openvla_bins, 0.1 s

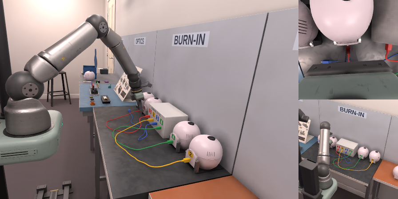R -55 64 1176, 17 92 34, 34 27 -90, 11. Base. Camera 425, 7 -96 -27

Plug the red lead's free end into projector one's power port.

131 127 129 128 128 128 0 128 128 128
